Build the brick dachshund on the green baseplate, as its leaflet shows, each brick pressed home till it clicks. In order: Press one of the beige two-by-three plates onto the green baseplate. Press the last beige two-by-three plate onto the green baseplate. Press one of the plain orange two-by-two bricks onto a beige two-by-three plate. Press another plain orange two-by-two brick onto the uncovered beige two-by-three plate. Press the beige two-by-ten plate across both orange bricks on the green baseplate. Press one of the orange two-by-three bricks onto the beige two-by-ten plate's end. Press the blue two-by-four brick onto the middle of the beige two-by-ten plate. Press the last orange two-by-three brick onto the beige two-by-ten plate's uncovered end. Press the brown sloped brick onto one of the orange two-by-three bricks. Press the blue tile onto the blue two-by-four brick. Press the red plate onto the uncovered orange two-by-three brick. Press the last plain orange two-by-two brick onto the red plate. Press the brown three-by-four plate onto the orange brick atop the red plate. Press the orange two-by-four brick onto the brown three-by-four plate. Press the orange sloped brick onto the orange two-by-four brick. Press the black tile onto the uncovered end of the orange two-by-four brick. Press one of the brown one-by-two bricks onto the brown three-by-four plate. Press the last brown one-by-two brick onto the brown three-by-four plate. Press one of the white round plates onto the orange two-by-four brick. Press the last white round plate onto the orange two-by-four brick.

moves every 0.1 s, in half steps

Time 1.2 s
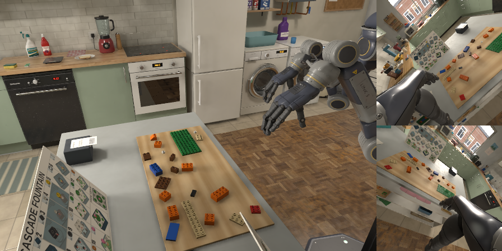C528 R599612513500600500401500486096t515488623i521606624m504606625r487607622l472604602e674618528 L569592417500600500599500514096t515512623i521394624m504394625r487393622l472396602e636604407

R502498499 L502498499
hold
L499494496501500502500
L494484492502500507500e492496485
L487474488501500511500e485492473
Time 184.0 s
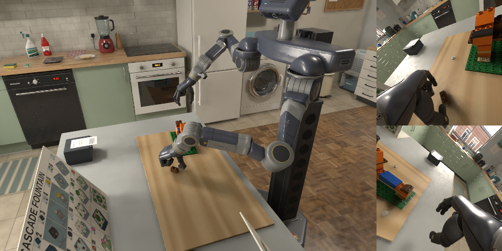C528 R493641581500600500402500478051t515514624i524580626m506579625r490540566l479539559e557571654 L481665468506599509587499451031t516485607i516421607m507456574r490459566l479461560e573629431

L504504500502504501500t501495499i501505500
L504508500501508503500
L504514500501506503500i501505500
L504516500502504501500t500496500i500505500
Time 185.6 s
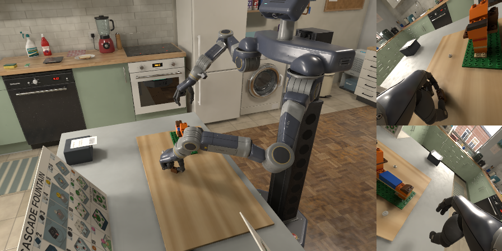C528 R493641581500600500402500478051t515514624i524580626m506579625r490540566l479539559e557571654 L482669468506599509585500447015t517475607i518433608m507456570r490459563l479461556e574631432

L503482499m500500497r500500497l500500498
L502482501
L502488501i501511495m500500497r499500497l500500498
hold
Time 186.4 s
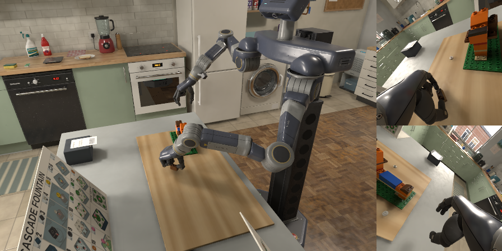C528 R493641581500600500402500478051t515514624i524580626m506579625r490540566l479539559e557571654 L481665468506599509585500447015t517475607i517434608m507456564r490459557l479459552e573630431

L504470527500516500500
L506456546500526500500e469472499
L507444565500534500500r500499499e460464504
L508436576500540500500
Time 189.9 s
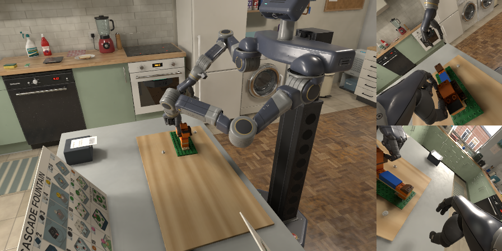C528 R493641581500600500402500478051t515514624i524580626m506579625r490540566l479539559e557571654 L486647512512599502519499402016t517475607i517433608m507455563r490457556l478458551e546615449

L504498500t500502500i500499500
L504494502t500503500i500497500
L505476503t499505500i499495500
L507456508i499493500m500501505r500502503l500501501
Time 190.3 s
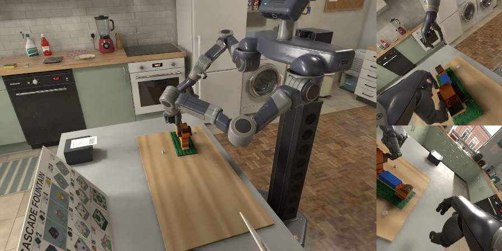C528 R493641581500600500402500478051t515514624i524580626m506579625r490540566l479539559e557571654 L486643513513599501519499402022t517480607i517430608m507455563r490458556l478458551e546614449

L521450533501502503500t499502499i499495500m500500506r500502506l501502505e490478502
L536458561499504506500m500500506r500502506l500501504
L548484586500504509500m500500506r500500503l500501503
L556512601500504509500r500500502l501502503
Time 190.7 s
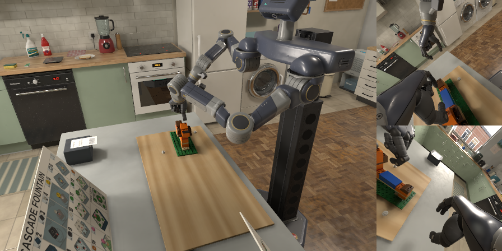C528 R493641581500600500402500478051t515514624i524580626m506579625r490540566l479539559e557571654 L494637528508600501516500401025t516481606i516426608m507456571r490460562l478460555e544612451

L556538604500504509500m499501504r500500502
L552556595500502509500l501501502e499530531
L543574574501502507500m500500501r500500502l500500501e507534526
L532584551502502505500r500500502l500499501e514542521
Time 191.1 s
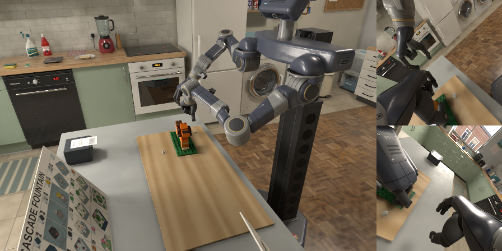C528 R493641581500600500402500478051t515514624i524580626m506579625r490540566l479539559e557571654 L503649546503600500515500401024t516481606i516426608m506457574r490460564l479462558e544618458

L521582529500502504500r500500502e517542515
L511570513l500499501e516534508
L504550505
L503532499l500500501
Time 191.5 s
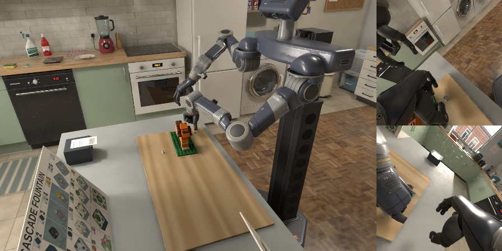C528 R493641581500600500402500478051t515514624i524580626m506579625r490540566l479539559e557571654 L505665550501600500514500401024t516481606i516426608m506456574r490460566l479461559e547626460

L503514499
hold
hold
L502504496t501497500i501504500
L502510496501500503500t501496500i501505500
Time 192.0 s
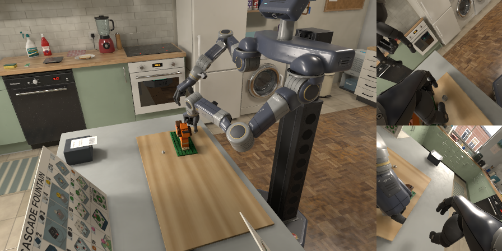C528 R493641581500600500402500478051t515514624i524580626m506579625r490540566l479539559e557571654 L505666550501600500514500401024t516480606i516427608m506456574r490460566l478461560e548627461

L502514496i501505500
L501516498t500498500i500505500
L501514498t500497500i500504500
L503510499
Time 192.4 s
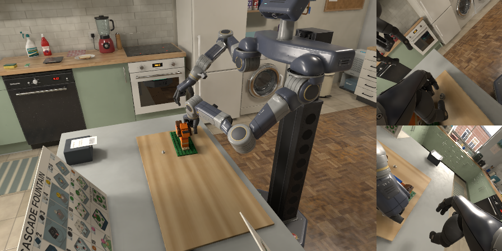C528 R493641581500600500402500478051t515514624i524580626m506579625r490540566l479539559e557571654 L505670550500600500514500401016t517476606i517433608m506456574r490460566l478461560e549629460

Lt500497500
Lt500497500
L503500499t500500499i500503499
Lt500499500i500501500
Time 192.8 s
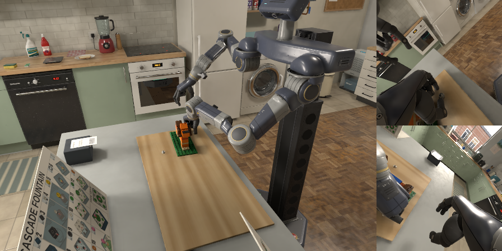C528 R493641581500600500402500478051t515514624i524580626m506579625r490540566l479539559e557571654 L505671550500600500514500401012t517473606i517434608m506456574r490460566l478461560e549629461

Lt500499499i500503499
Lt501499500i500499500
Lt501496500i501505500
hold
Lt500496500
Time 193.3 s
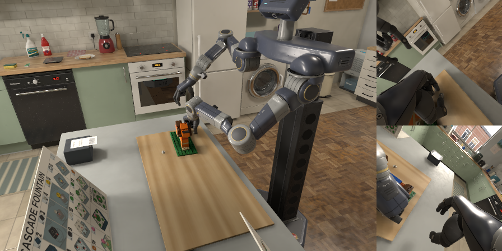C528 R493641581500600500402500478051t515514624i524580626m506579625r490540566l479539559e557571654 L505671550500600500514500401007t518469606i518439608m506456574r490460566l478461560e549629461

Lt500497500i500505500
Li500505500
Lt500498500i500505500
Lt500497500i501505500
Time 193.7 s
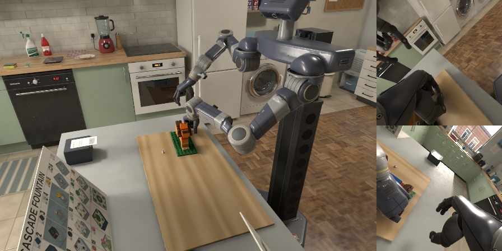C528 R493641581500600500402500478051t515514624i524580626m506579625r490540566l479539559e557571654 L505671550500600500514500401001t518466606i519445608m507456574r490460566l478461560e549629461

Lt500496500i501505500
Lt500501500i500501500
Lt500498498i500503497m500500499r500500499l500500499
Lt501496497i501505496m500500497r500500497l501500497
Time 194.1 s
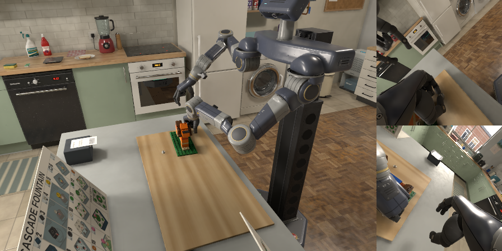C528 R493641581500600500402500478051t515514624i524580626m506579625r490540566l479539559e557571654 L505671550500600500514500401000t518466606i519446608m507456574r490460566l478461559e549629461

Lt501494497
L501496498i501506497m500500497r500500497l501499497
L501490498m500500497r500500497l501499497
L503486499m500500497
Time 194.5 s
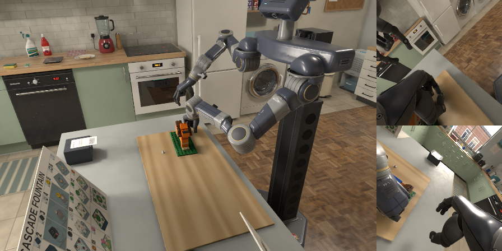C528 R493641581500600500402500478051t515514624i524580626m506579625r490540566l479539559e557571654 L505670550500600500514500401000t518466606i519446608m507456570r490460561l479460555e549629461

L503482499m500500497r500500497l500500498
L503484499
L503490499m500500497r500499497l500500498
hold
